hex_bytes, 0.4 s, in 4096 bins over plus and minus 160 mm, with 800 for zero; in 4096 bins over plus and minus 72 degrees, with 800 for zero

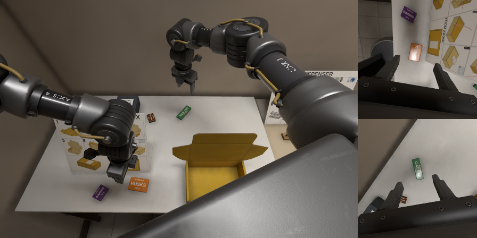R 33 589 609, 10 98 14, 80 0 -60, 66. L -191 589 206, -17 98 3, 17 0 98, 76. Base. Camera 801, 0 81 58, 100 0 0

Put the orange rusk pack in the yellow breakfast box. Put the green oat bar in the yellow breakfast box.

7E280689F8008008006607E07F989F8008008004E4800800800
